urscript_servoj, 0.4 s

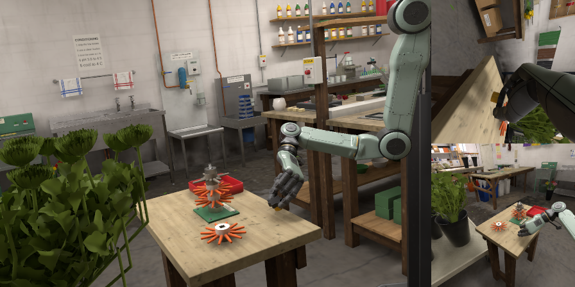R joints 44 2 103 56 -94 -130, 526 -164 61, 69 -7 -72, 14 99 3, 29, tips 19 23 149, 20 88 150, 8 54 76, -14 52 67. Torso joints 674. Camera 1179 721 508, -45 -87 -21, -87 48 -12
servoj([0.7609, 0.0420, 1.7938, 0.9753, -1.6337, -2.2745])
rq_move(191)
set_thumb([0.019, 0.023, 0.149])
set_index([0.020, 0.088, 0.150])
set_middle([0.008, 0.054, 0.076])
set_ring([-0.014, 0.052, 0.067])
set_torso([0.674])

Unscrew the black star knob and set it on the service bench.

servoj([0.8882, 0.0352, 1.6383, 1.1655, -1.5271, -2.6482])
rq_move(225)
set_thumb([0.021, 0.042, 0.145])
set_index([0.022, 0.069, 0.147])
